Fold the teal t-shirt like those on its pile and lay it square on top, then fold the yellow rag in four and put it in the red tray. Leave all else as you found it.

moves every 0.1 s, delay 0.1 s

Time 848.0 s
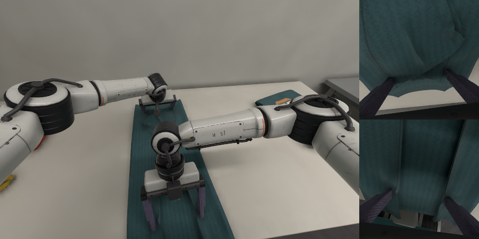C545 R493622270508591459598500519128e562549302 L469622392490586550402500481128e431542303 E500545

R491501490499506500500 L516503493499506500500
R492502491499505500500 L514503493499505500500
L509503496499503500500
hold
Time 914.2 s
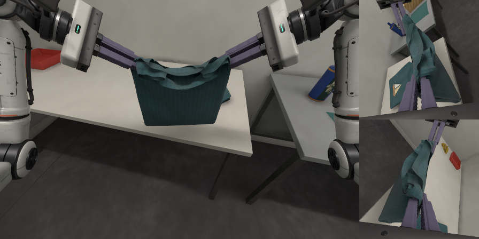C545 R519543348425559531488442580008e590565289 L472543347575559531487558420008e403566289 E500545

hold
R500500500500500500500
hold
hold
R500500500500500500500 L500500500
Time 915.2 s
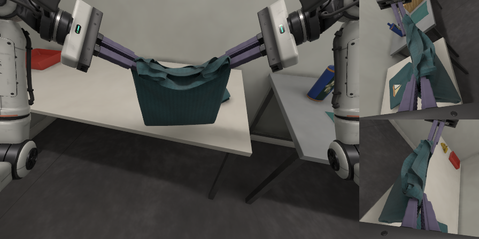C545 R519543348425558531488442580008e591565288 L472543347575559531487558420008e403566289 E500545

L502500500 B500500448
R502500499500500500500 B500500450
B500500461
B500500480
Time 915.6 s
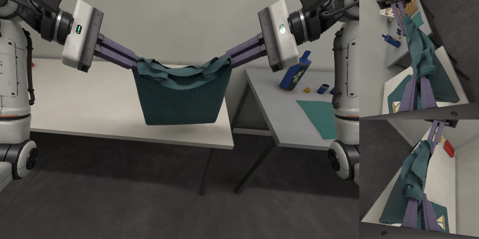C545 R520543348425558532489442580008e591565287 L472543347575559531487558420008e404566290 E500545

R498500500 L498499500 B504500497
B512500508
B523500513
R500501502 B534501517
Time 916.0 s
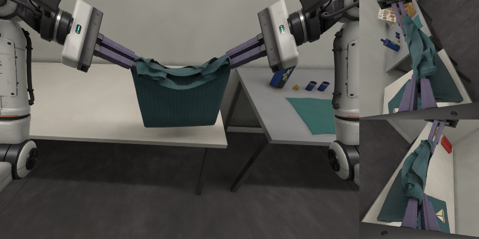C545 R519543348425558532488441580008e590565291 L472543348575559531488559420008e403566290 E500545

B543501521
L498501501 B551501525
R499500501 B558501529
B562502531
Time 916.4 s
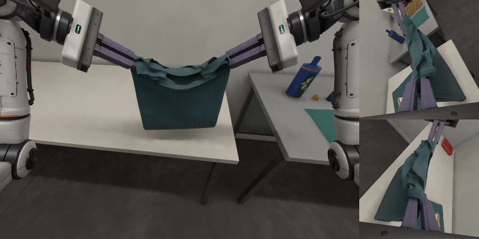C545 R519543348425558532488442580008e589565293 L472543347575559531487558420008e402566291 E500545

B565502532
R500499500500499499500 B566502533
B565502533
B561502531
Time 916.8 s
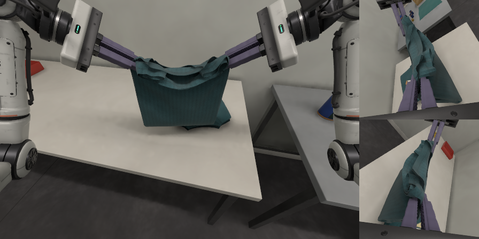C545 R519543348425559531488442580008e589564293 L471543347575559531487558420008e402566291 E500545

R500500499 B557502529
B551501526
B543501522
B534501517
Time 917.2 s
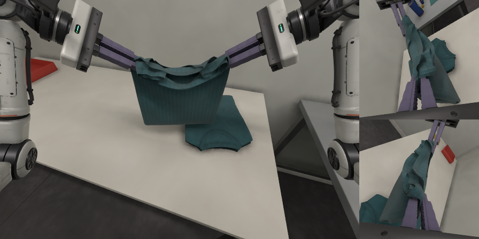C545 R519543348425559531487442580008e590564291 L472543347575559531487558420008e402566290 E500545

R501499498 B524500512
R501499498 B513500506
L501499499
hold
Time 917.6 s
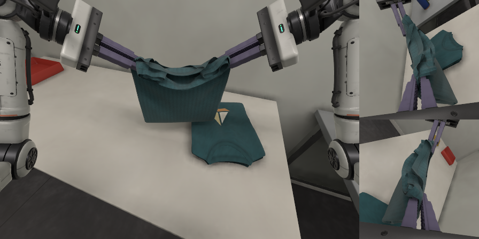C545 R519543348425559531488442580008e590565288 L472543347575559531487558420008e403566288 E500545

hold
hold
hold
R500500500500500500500
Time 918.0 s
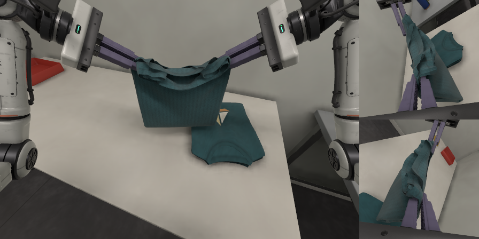C545 R519543348425559531488442580008e590565289 L472543347575559531487558420008e403566288 E500545

hold
hold
L500500500
hold
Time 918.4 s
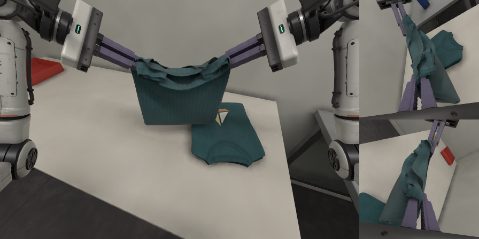C545 R519543348425559531488442580008e590565289 L472543347575559531487558420008e403566289 E500545

hold
hold
hold
hold
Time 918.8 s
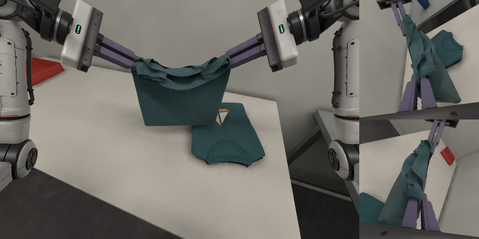C545 R519543348425559531488442580008e590565289 L472543347575559531487558420008e403566289 E500545

hold
hold
hold
hold
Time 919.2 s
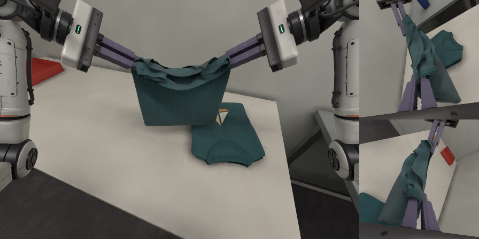C545 R519543348425559531488442580008e590565289 L472543347575559531487558420008e403566289 E500545

hold
hold
hold
hold
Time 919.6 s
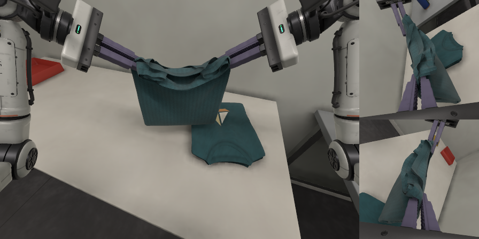C545 R519543348425559531488442580008e590565289 L472543347575559531487558420008e403566289 E500545

hold
hold
hold
hold
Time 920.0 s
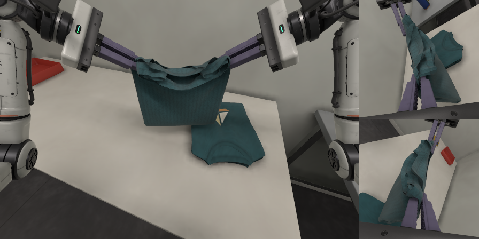C545 R519543348425559531488442580008e590565289 L472543347575559531487558420008e403566289 E500545

hold
hold
hold
hold
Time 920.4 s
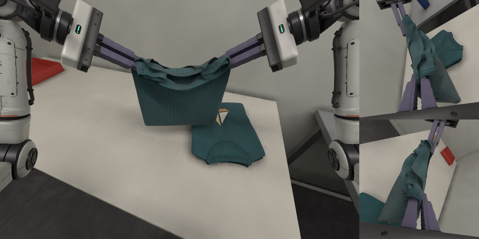C545 R519543348425559531488442580008e590565289 L472543347575559531487558420008e403566289 E500545

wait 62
R502500502502500500500 L502500502502500500500
R504500504503500500500 L504499505503500500500
R508500508504500499500 L508499508504500500500
R512499511504500499500 L511499511504500499500
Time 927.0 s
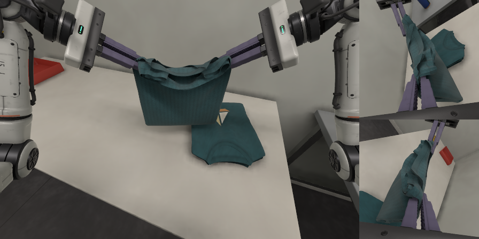C545 R521543350425557534488439578008e591565288 L474543349575558533487561422008e404566289 E500545

R515499514504500500500 L514500515504500499500
R518500517504500500500 L517500518504499500500
R520500519505500500500 L520499520504499500500
R522499521505500500500 L522499522505500499500
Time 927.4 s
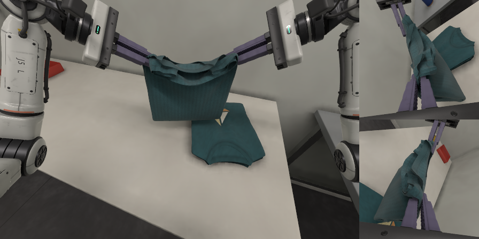C545 R528543357425555537488434574008e593564287 L481543357575556536487566426008e409565292 E500545

R524499523504501499500 L523499524505500499500
R526500524504501499500 L524499526505500500500
R527500524505500500500 L526500526505499500500e522494509
R527500525505500500500 L526500526505499499500e523495508
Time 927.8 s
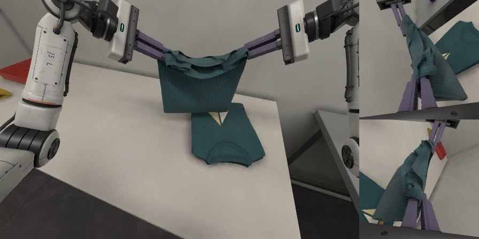C545 R539543368425553540488429570008e595561288 L492543368575553538486570430008e417562296 E500545

R527500526504501499500 L526499527504500499500
R526500525504501499500 L525499527504500499500
R526500524505501500500 L525500526505499500500
R525500523505501500500 L524500525505499500500
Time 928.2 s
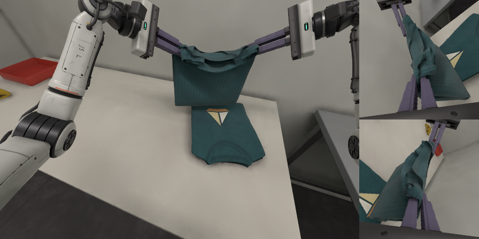C545 R551543379425550544489425566008e595555290 L503543380576551541486574434008e427556299 E500545

R523500522504501499500 L522499523505499500500
R521500521504501499500 L520499521505499499500
R518499518505501499500 L518500519505500499500
R516500515505501499500 L516500517505500499500
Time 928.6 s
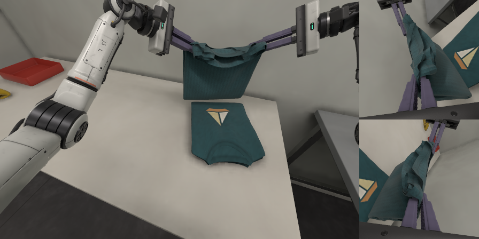C545 R560543388426547547489422561008e594547292 L513544389576548544486578439008e435551301 E500545

R513500512505501500500 L512499513505499500500
R510501510504501500500 L508499510505499500500
R507501507503501499500 L506501507
R505503505502500499500 L505503505502500499500
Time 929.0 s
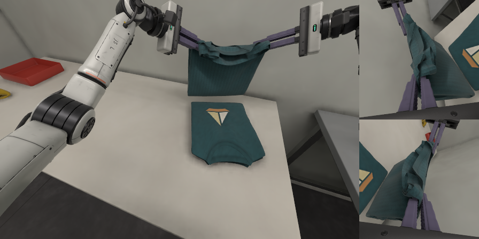C545 R565544392426545550489418557008e594544293 L517544394576545547486581444008e439549302 E500545

R504505504502500500500 L504505504
R504506504 L503506504502500500500
R504506504502501500500 L503507504
R503505503 L502506503
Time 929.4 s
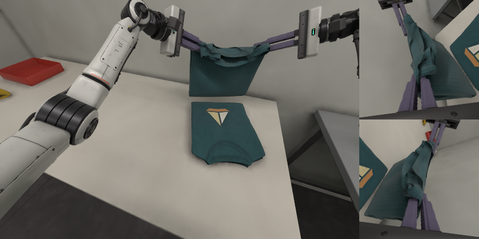C545 R566546394426543551489417555008e594544293 L519546395576544547486583445008e440549301 E500545

R502505502501500499500 L502505502501500500500
R502504501501500499500 L501503501502500500500
hold
R501500500501500500500
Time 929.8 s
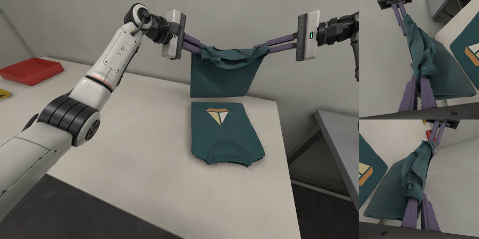C545 R567548395426543552489417554008e594545293 L519548396576544548486583446008e440550301 E500545

hold
hold
hold
hold
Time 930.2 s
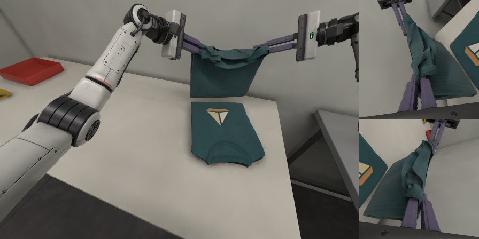C545 R567548395426543552489416554008e594545293 L519548396576543548486583447008e440550301 E500545

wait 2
R500502499 L500502499
R500504498 L500505498
R501507497 L499508497
R500509495 L499509495
R500511494 L500511494e499515496
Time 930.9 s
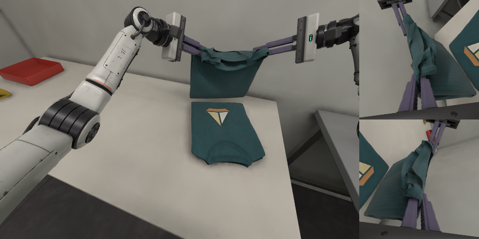C545 R567551394426543552489417554008e595549291 L519551395576543548486583447008e439554300 E500545

R500510494e501515496 L500511494
R500510492500500500500 L500511492
R500510489498500500500 L499510490499500500500
R500510487498500500500 L499510487498500500500
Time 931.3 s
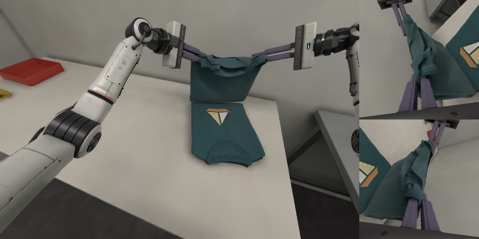C545 R567556390426544552489417555008e596556289 L519556392576544548486583446008e438560298 E500545

R500510485498500500500 L499509484497500500500
R500510482498499500500 L499511483
R500510481498499500500 L499510482498500500500
R499511481498500500500 L499511481498501500500
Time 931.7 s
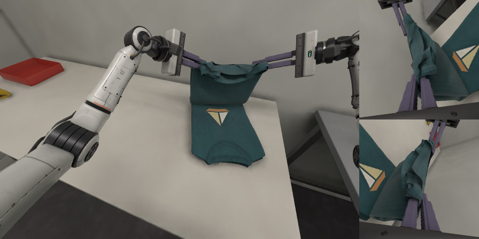C545 R567560383426545550489419557008e600563283 L519560385576545547486581443008e434567296 E500545

R499512482498500500500 L499512481497501500500
R499513482497499500500 L499513482497500500500
R500514481496499500500 L500514482496500500500
R500515481495500500500 L499515481495500500500e497515492
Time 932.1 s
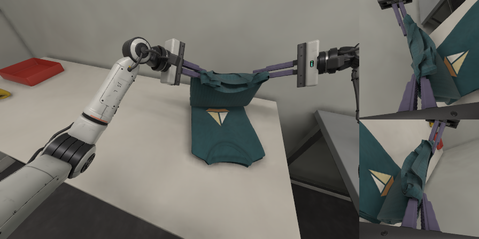C545 R566566375426548548489421561008e603569277 L519566377576547544486579440008e431573293 E500545

R499516480495500500500 L499516480495500500500
R499516480496499500500e503513487 L499516480496500500500
R500516480496499500500 L499516480496500500500
R499517481495500500500 L499517481495500500500
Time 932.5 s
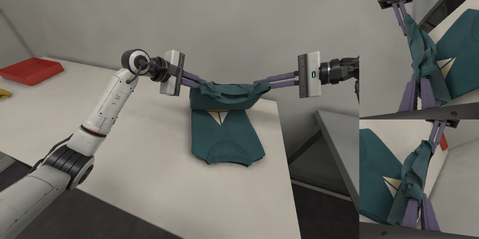C545 R566572367426550545489426566008e605575271 L518572368576550541486574435008e429580288 E500545

R500517481495500500500 L499517481495500500500
R500517481496499500500 L500517481496500500500
R500516481497499500500 L500516481496500500500
R500516481497500500500 L499516481496500500500
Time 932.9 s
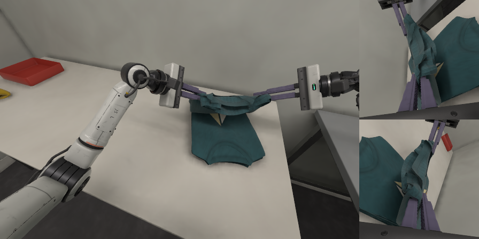C545 R566580358426553541489430571008e608579263 L518580360576553538486570430008e427585284 E500545

R499516481496500500500 L499516482496500501500e498512489
R499516482496499500500 L499516482497501501500
R500516482496499500500 L500516483497500500500
R500517483496500500500 L499516483496500500500
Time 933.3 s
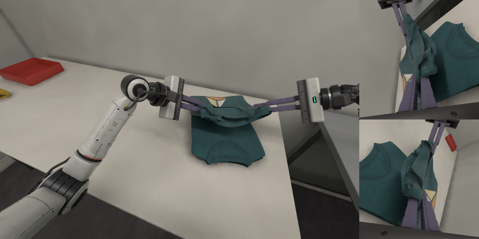C545 R566587350426555539489434574008e609583256 L518587352576555535485566427008e425590279 E500545

R499516484497500500500e499508487 L499516484496500500500
R499517485 L499517485497500500500
R500518485499500500500 L499518485
R500519486 L500519485
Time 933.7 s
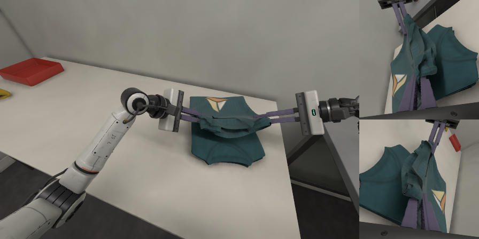C545 R565596342426556537490436576008e609587248 L518596344576556532486563424008e423595273 E500545

R500518487499499500500 L500518487
R500514489 L499514490
R500509493 L499509493
L500505496
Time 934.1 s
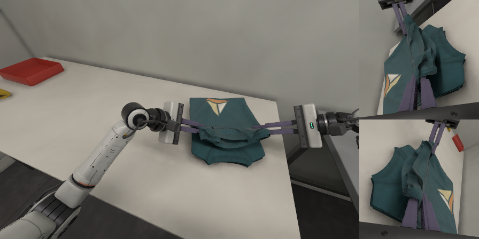C545 R565601338425556536490437577008e609589243 L518601340576556532486563424008e421598268 E500545

R500502499
hold
hold
hold
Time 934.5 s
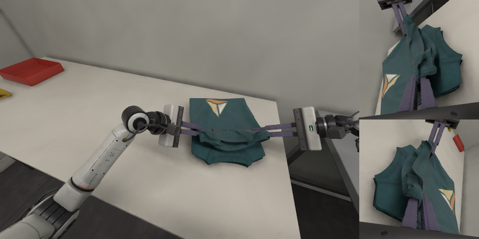C545 R565602338425556536490437577008e609589243 L518602339576556532486563424008e421598268 E500545

hold
R500500498502500500500 L499500499502500500500e501504496
R500501496505500499500 L499501498505500500500
R500503494506500499500 L500503496506500500500
R500504493506500500500 L500504494506500500500
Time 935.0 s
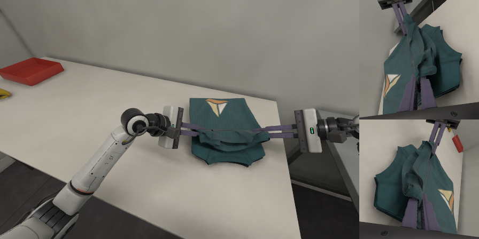C545 R565603336426554540489432573008e608591239 L518603338576554535485568428008e420600265 E500545

R500505493506500500500 L499505495506499500500
R500505494506500500500 L499505496506499500500
R500506496507500500500 L500506497507500499500
R500507498508500500500 L500508498508500499500
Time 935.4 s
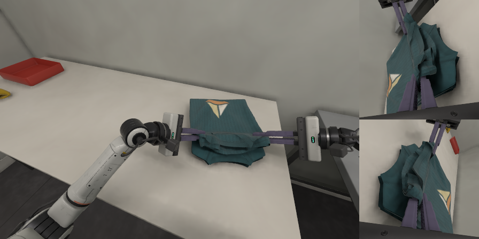C545 R565605334426550545490425566008e606594233 L517605336576550541486575435008e418602260 E500545

R500508499509500499500 L500508499509500500500
R500508500509500499500 L500508500509500500500
R500506500509500500500 L500506500509500499500
R500504500508500500500 L500504500509500499500
